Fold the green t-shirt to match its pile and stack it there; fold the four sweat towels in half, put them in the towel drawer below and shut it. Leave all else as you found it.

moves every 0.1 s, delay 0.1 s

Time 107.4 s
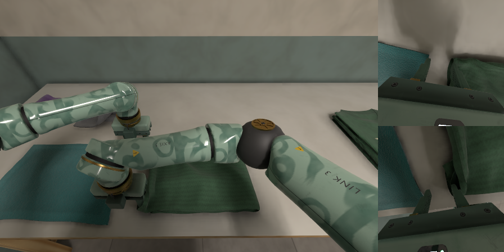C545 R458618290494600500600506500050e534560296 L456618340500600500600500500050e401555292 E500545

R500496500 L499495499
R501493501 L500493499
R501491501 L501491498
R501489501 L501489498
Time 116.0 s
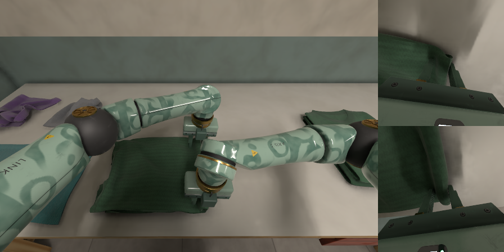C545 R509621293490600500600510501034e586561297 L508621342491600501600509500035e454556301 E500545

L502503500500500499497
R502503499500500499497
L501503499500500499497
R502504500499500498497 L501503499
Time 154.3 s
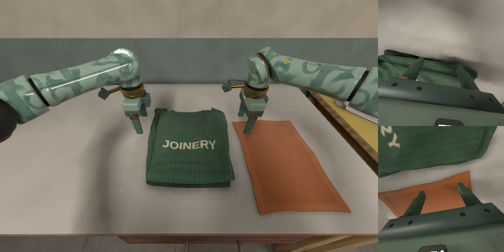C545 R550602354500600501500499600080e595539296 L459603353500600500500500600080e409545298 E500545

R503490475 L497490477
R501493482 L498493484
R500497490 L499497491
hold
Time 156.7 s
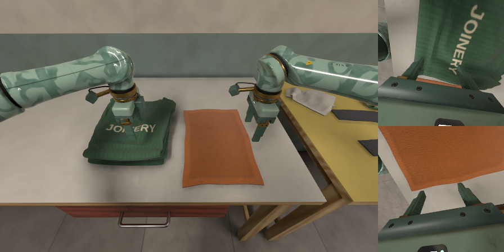C545 R552597342500600500500500600080e601537292 L457598342499600500500500600080e399542295 E500545

B485459500
B487464500
B489468500
B491474500
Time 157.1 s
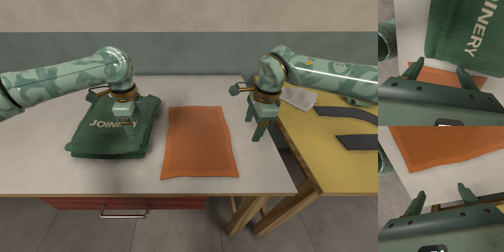C545 R552597342500600500500500600080e602537292 L457598342499600500500500600080e400542295 E500545

B493481500
B495488500
hold
hold
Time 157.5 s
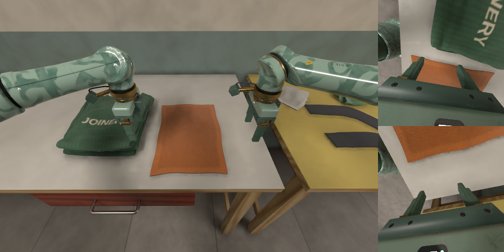C545 R552597342500600500500500600080e604537291 L457598342499600500500500600080e401542294 E500545

hold
hold
hold
hold
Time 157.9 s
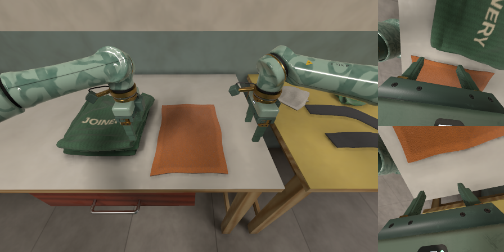C545 R552597341500600500500500600080e604537291 L457598342500600500500500600080e402542294 E500545

hold
R489500493500500500462 L507500491500500500462
R478502486 L514501481
R469505479 L519505474
R465509475 L521509470
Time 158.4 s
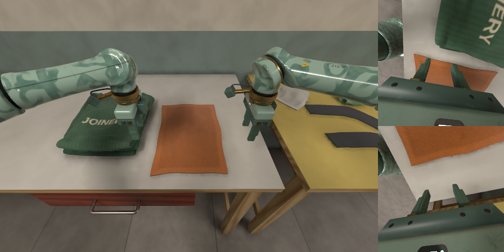C545 R547598339500600500500500600042e603537292 L460598338500600500500500600042e401542294 E500545

R468513474 L520513470
R473518475 L516517473
R479526476 L513526476
R483533478 L510533478
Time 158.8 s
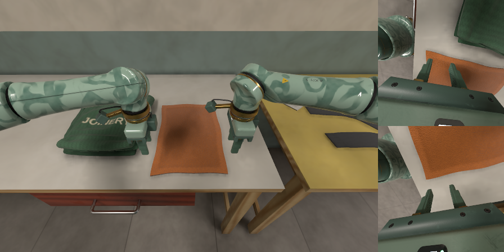C545 R534604328500600500500500600042e598541295 L468604326500600501500499600042e402544294 E500545

R489531483 L506531484
R494523488 L503523490
R498512494 L501512495
hold
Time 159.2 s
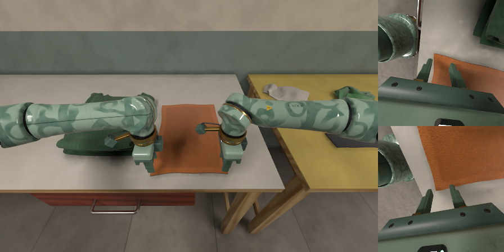C545 R528616321500600500500500600042e595549296 L472616318500600500500500600042e403552294 E500545

hold
hold
R500502500 L500503499
R500505499 L501506499
R500508499501500500500 L502508499501500500500
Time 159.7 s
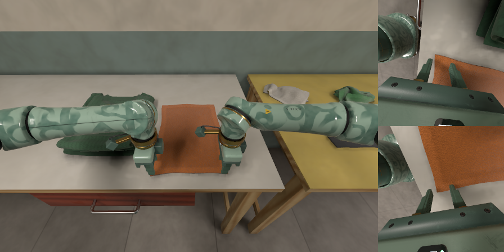C545 R528618320500600500500500600042e595550295 L472618318500600500500500600042e403553294 E500545

R500510499502500500500 L503510499502500500500
R499511499502500500500 L504511499502500500500
R499511499 L503511499502500500500
R500508500501500500500 L502508499
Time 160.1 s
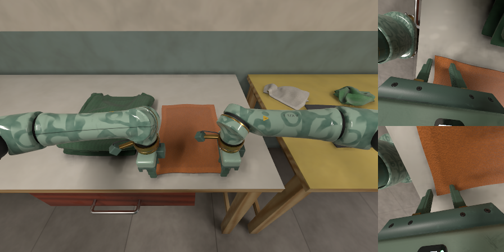C545 R528622320500600502500498600042e595553295 L473622318500600502500498600042e404556294 E500545

R500506500 L501505499
R500503499501500500500 L501503499
L501502499500500500500
L500502499
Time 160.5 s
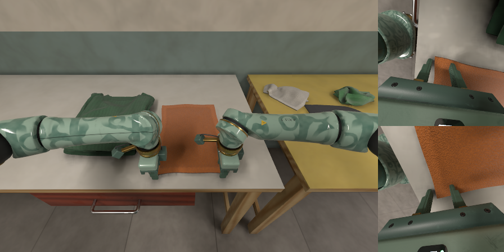C545 R528624321500600504500496600042e595554295 L474625318500600504500496600042e405557294 E500545

hold
R500502499499500500497 L500502499499500500497
hold
R500502499499500500497 L500502499499500500497
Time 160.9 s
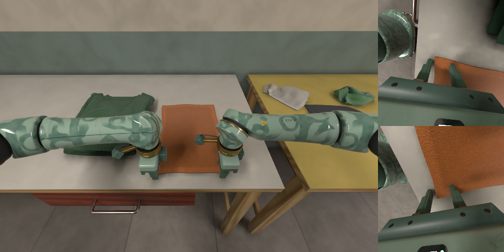C545 R528624321500600504500496600039e595554295 L474624318500600504500496600040e405557294 E500545

hold
R501502498499500500497 L500502498499500500497
hold
R500503498499500500497 L500502498499501500497
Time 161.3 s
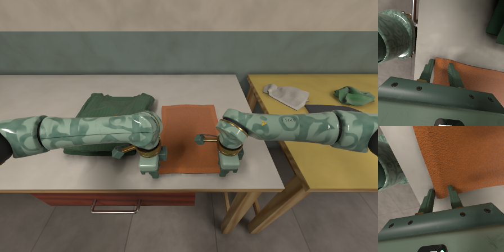C545 R528624321500600505500495600034e595554295 L474624318500600504500496600034e405557294 E500545

hold
R500502498499500500497 L500502499499500500497
hold
R501503498499500500497 L499502499499500500497
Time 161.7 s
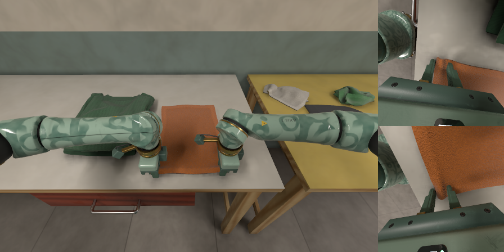C545 R528624321500600505500495600028e595554295 L474624318500600504500496600029e405557294 E500545

hold
R501502498498500499497 L499502498499500500497
hold
R500503498499500500497 L500502498499500500497
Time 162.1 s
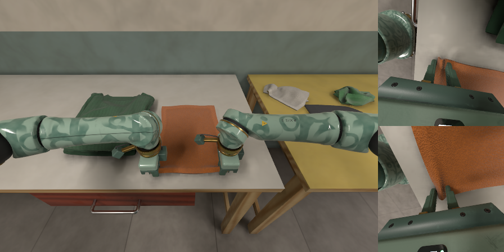C545 R528624321500600505500495600023e595554295 L474624318500600504500496600024e405557294 E500545

hold
R501503498499500500497 L500502498499500500497
hold
R501503498499500500497 L499502499499500500497
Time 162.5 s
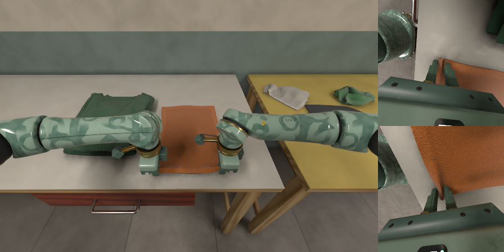C545 R528624321500600505500495600018e595554295 L474624318500600504500496600018e405557294 E500545

hold
R500503498499500499497 L499502499500500500497
hold
R501503497499500500497 L500502498499500500497
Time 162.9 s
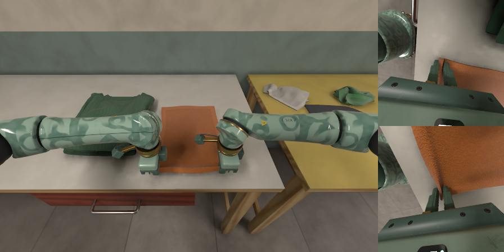C545 R528624321500600505500495600013e595554295 L474624318500600504500496600013e404557294 E500545

hold
R501503498499500500497 L500502499499500500497
hold
hold
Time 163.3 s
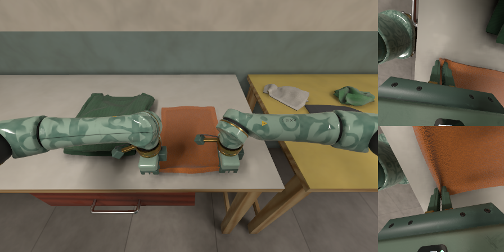C545 R528624321500600505500495600006e595554295 L474624318501600504501496600007e405557294 E500545

hold
hold
R500503498499500500490
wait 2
R501497495 L500496495
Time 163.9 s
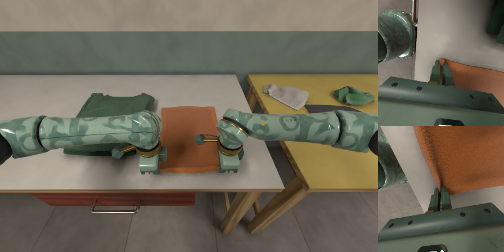C545 R528624321500600505500495600005e595554295 L474624318501600504500496600007e405557294 E500545

R501492490498500500500 L500491491
R500491484496500500500 L500491485497500500500
R499493479494500500500 L500493479494500500500
R500496476492500499500 L500496476492500500500
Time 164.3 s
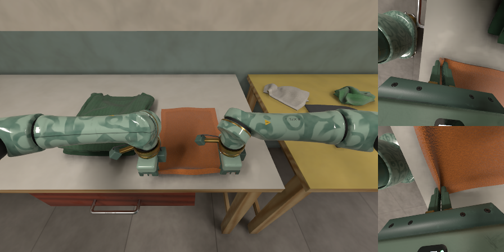C545 R528622317500600502500498600005e596553295 L474622314501600502500498600006e403555293 E500545

R500497475492500500500 L500497475491499500500
R500497473492500500500 L500497473491500500500
R500497471491500500500 L500497472492500500500
R500498469491500500500 L500498470492500500495
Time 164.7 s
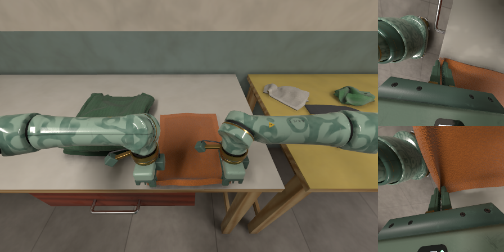C545 R528620306500600491500509600004e597553294 L474620303501599490500510599006e402554293 E500545

R500499467492500500500 L501499468492500500500
R500499465492500500500 L501499466492500500500
R500498464491500500500 L500498465492500500500
R500498462491500500500 L500498463491500500500
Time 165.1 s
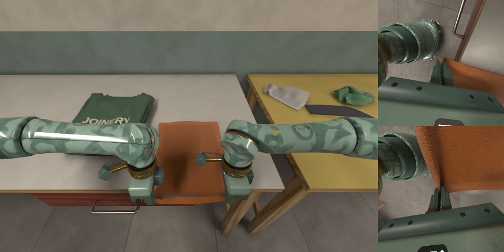C545 R528620294500598480500520598004e599555293 L474620292500598480500520598004e401554292 E500545

R500499461492500500500e503513495 L500499463491500500500
R500499467494500500500 L501499469493500500500
R500499477495500500500 L501500477495500500500
R500500488 L500500488
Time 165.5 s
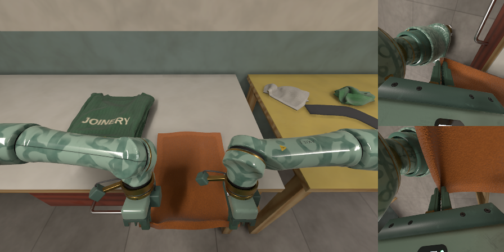C545 R528619277500595469500531595004e600559291 L473619276500595469500531595004e401555292 E500545

R500500496
hold
hold
L500500499
R500499501 L500499500
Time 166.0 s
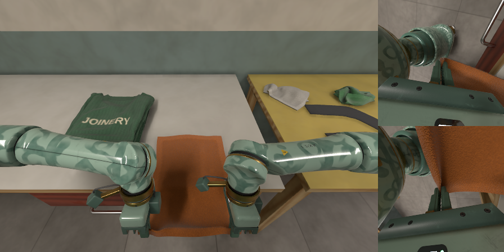C545 R528619273500594466500534594004e600560290 L474619272500594466500534594004e401556292 E500545

R500494505 L500494505
R500488511 L500487511
R500482517 L500481517
R500479521 L500477522
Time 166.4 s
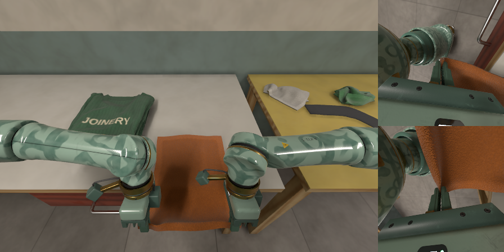C545 R528616276500594466500534594004e600558291 L473615275500594466500534594004e401554292 E500545

R500478524 L500476525e501485503
R500478525 L500477526
R500478525 L501479526
R500479526 L501479526
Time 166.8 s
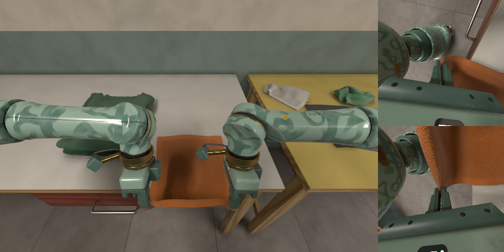C545 R528607286500594466500534594004e600551293 L473606285500594466500534594004e401546294 E500545

R500479527 L500478528501500500500
R500478528501500500500 L499478529
R500479529502500500500 L500479529501500500500
R500481529 L500481529502500500500
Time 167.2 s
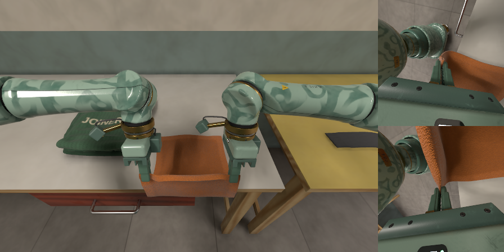C545 R528598298500594467500533594004e597543295 L473597297500594466500534594004e403539295 E500545

R500485529501500499500 L500485530502500500500
R500491530502500499500 L499491530
R500499530 L499499530501500500500
R500506530 L500507530
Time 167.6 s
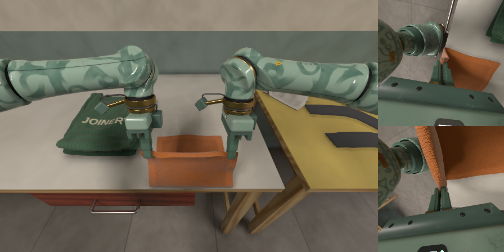C545 R528591313500595469500531595004e593536297 L474591312500595468500532595004e407535297 E500545

R500512531 L500513530
R500517531 L499517531
R500520529 L499520530
R500521528 L500522528
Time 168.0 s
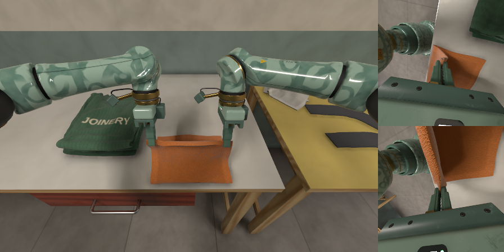C545 R528597326501595469500531595004e586537300 L474597326500595468500532595004e414539299 E500545

R500522526 L500523526
R500522525 L499523525
R500523524 L499524524
R500525522 L499525523
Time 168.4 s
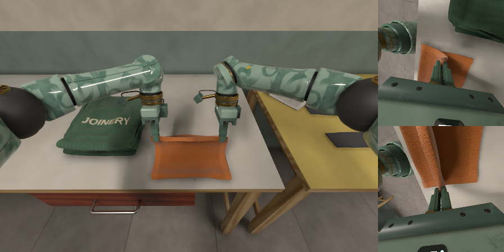C545 R528606338501595469500531595004e577541302 L474606337500595468500532595004e422546302 E500545

R500527521 L500527522
R500527520 L500527520
R500523515 L500522514
R500516510 L499516509502500500500
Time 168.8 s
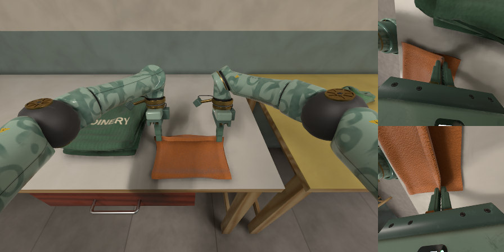C545 R528618347501595468500532595004e565548304 L474618346500595467500533595004e435553303 E500545

R500508504 L499509504
hold
hold
R501500499500500501500
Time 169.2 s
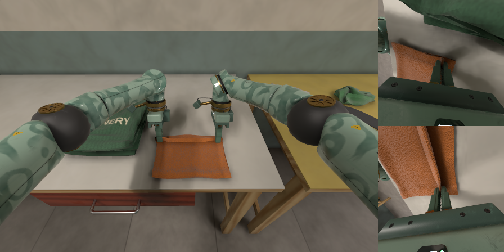C545 R528621349501595469500531595004e559551303 L474621348501595469500531595004e439555302 E500545

hold
hold
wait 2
R499499499
hold
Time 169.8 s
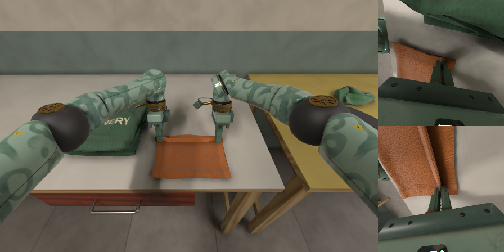C545 R528621349500595469500531595004e560551303 L474621348500595469500531595004e439555302 E500545

hold
hold
R500499502503500500540 L500499503503500500540
R500499505505500500540 L500498506505500500540
R501498507506500500524 L500498507506500500521
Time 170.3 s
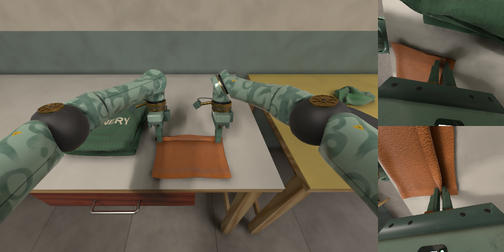C545 R528621350500596471500529596022e561551303 L474621349500596471500529596025e438555302 E500545

R501498507506500500500 L500499506506500500500
R500499506506500500500 L500499506506500500500
R499499506506500500500 L500498506506500500500
L500498504
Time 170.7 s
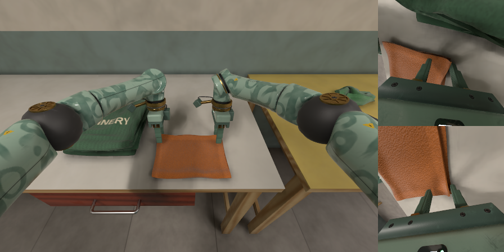C545 R528621353500598479499521598046e564550303 L474621352500598479500521598046e435554302 E500545

R500499501
hold
hold
R500487495503503499496 L501488499503503500496
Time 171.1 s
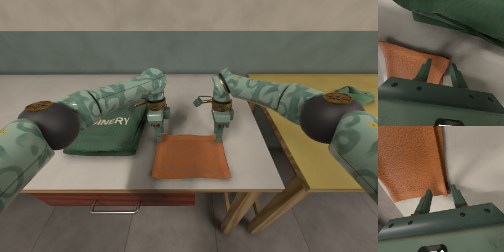C545 R528620354500598482500518598046e565550303 L474620353501598482500518598046e434554302 E500545

R501475491505507499500 L501476499505506500500
R501467486507510499500 L502468498507510499500
R499468483507513499500e531485495 L503467498507513498500
R497474480504515499500e523491495 L503474498505515499500
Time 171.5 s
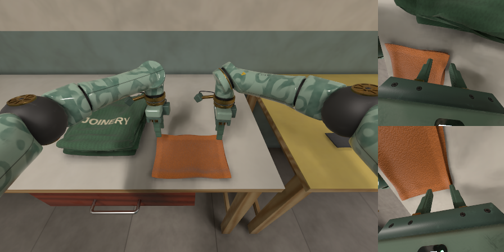C545 R528614351500599488507512599042e575544303 L474614353500599488506512599042e428550302 E500545

R496482478502517499500 L504482497502517499500
R495487477500518499500 L505486497500517499500
R494487477500518499500 L506488496500517499500
R493488476500517499500 L507488495501518499500
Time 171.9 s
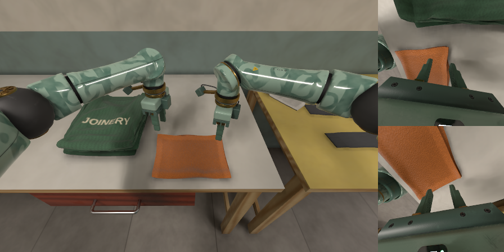C545 R527604343499600495530505595042e584541301 L475604352500600494530506595042e425546302 E500545

R493489476500517499500 L507489495501518500500
R493490475500518499500 L508490495501517500500
R491490475500518500500 L509490495500517499500
R490491475501518500500 L509491494500518499500
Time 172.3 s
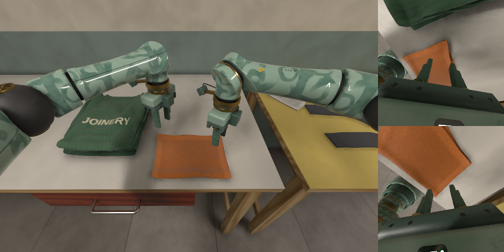C545 R524599333499600495554504584042e588540300 L478599351499600495554505584042e426545303 E500545

R490491474500518499500 L509492494501518500500
R489492473500517499500 L511492494501518499500
R488493472500517499500 L512493494501517499500
R487494472500518499500 L512494493501517499500
